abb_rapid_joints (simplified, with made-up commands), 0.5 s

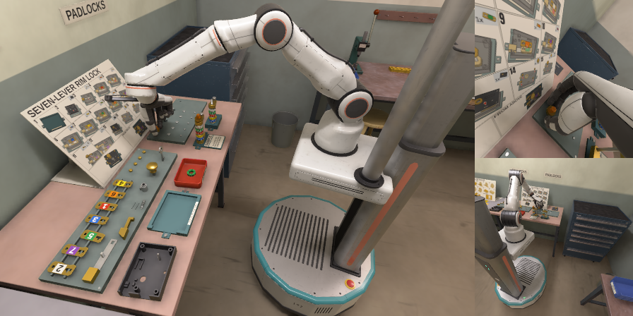R joints -25 47 72 -66 79 86, 748 159 858, 2 -3 -100, 45 -89 4, 29, tips 21 42 177, 34 91 178, 9 92 178, -14 57 93, -30 56 84. Torso joints 476. Base. Camera 142 845 1443, 26 -72 -65, -93 -36 3
MoveAbsJ [-24.5,46.9,72.0,-65.6,78.7,85.6], v10, fine, tool0;
g_MoveTo 28.6;
Set_thumb [21.1,41.5,176.8];
Set_index [33.7,91.3,177.7];
Set_middle [9.3,91.6,178.3];
Set_ring [-13.9,57.3,93.5];
Set_little [-30.0,55.7,84.5];
Set_torso [476.4];
Set_base [0.0,0.0,0.0];

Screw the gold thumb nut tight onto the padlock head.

MoveAbsJ [-24.5,47.0,72.0,-65.6,78.6,85.6], v10, fine, tool0;
g_MoveTo 6.6;
Set_thumb [21.1,47.5,176.8];
Set_index [33.8,86.2,178.0];
Set_middle [9.3,85.6,178.3];
Set_ring [-14.0,57.3,92.8];
Set_little [-30.4,55.8,84.8];
Set_base [-0.3,-0.2,0.0];
